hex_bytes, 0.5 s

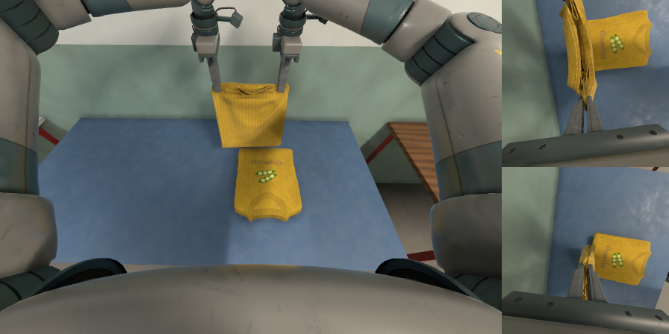R 107 339 570, 0 100 7, 1 7 -100, 9. L -119 338 569, 0 100 7, 1 7 -100, 8. Base. Head 0 56. Camera 713, 0 83 55, 100 0 0

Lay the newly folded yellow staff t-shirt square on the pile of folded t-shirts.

8088037FE800800800F448088037FD800800800F687264797DE800800
